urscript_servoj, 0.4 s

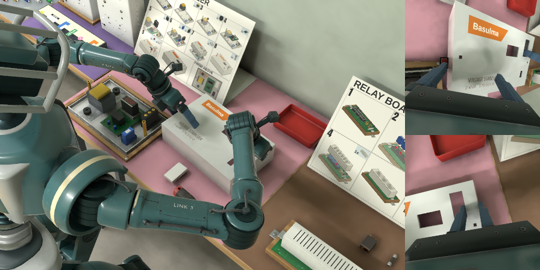R joints 74 56 -81 99 -118 70 51, 550 -291 73, 41 -2 -91, -7 -100 -1, 27. L joints 72 21 -80 94 -113 65 64, 500 -48 83, 25 -44 -86, -19 -90 40, 110. Torso joints 320. Base. Camera -229 -790 1214, 48 44 -76, 67 -74 0
servoj([1.2862, 0.9814, -1.4223, 1.7363, -2.0594, 1.2193, 0.8853]) # right
rq_move(192) # right
servoj([1.2484, 0.3618, -1.3908, 1.6431, -1.9731, 1.1339, 1.1196]) # left
rq_move(0) # left
set_torso([0.320])
set_base([0.000, 0.000, 0.0000])

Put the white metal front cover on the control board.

servoj([1.2864, 0.9794, -1.4232, 1.7408, -2.0589, 1.2206, 0.8854]) # right
rq_move(255) # right
servoj([1.2476, 0.3347, -1.3952, 1.6265, -1.9842, 1.1339, 1.1325]) # left
